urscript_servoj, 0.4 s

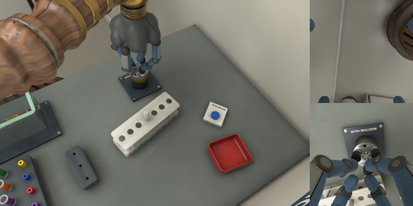R joints 42 101 -95 113 98 -81 88, 620 -139 132, 0 0 -100, 95 -32 0, 23, tips 0 -21 179, 21 0 179, 0 21 179, -21 0 179. L joints -103 -66 103 136 82 -115 144, 467 357 109, 0 0 -100, 0 -100 0, 195, tips 0 110 179, 110 0 179, 0 -110 179, -110 0 179. Torso joints 264. Base. Camera 688 -595 688, -1 50 -86, 100 6 2
servoj([0.7407, 1.7650, -1.6578, 1.9667, 1.7171, -1.4184, 1.5300]) # right
rq_move(225) # right
set_thumb([0.000, -0.021, 0.179]) # right
set_index([0.021, 0.000, 0.179]) # right
set_middle([0.000, 0.021, 0.179]) # right
set_ring([-0.021, 0.000, 0.179]) # right
servoj([-1.7891, -1.1582, 1.8005, 2.3749, 1.4274, -2.0137, 2.5120]) # left
rq_move(0) # left
set_thumb([0.000, 0.110, 0.179]) # left
set_index([0.110, 0.000, 0.179]) # left
set_middle([0.000, -0.110, 0.179]) # left
set_ring([-0.110, 0.000, 0.179]) # left
set_torso([0.264])
set_base([0.000, 0.000, 0.0000])

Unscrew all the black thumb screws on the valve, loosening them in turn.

servoj([0.7290, 1.8074, -1.6946, 1.9327, 1.7457, -1.3667, 2.2998]) # right
set_index([0.021, 0.000, 0.178]) # right
set_ring([-0.022, 0.000, 0.179]) # right
